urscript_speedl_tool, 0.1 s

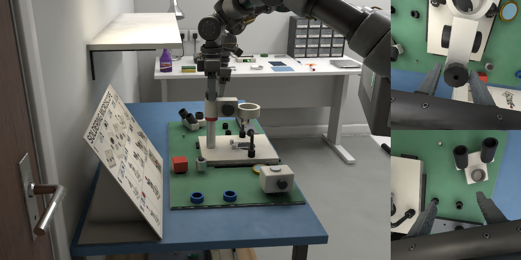R 65 438 1429, -16 98 -7, -43 0 90, 71. L 49 365 1219, 0 100 0, 2 0 -100, 49. Camera 1360, 0 37 93, 100 1 0

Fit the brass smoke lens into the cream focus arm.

speedl(in_tool([0.000, 0.000, 0.000, 0.00, 0.00, 0.00]), a=5) # right
rq_move(90) # right
speedl(in_tool([-0.003, 0.006, -0.087, 0.00, 0.00, 0.00]), a=5) # left
rq_move(130) # left
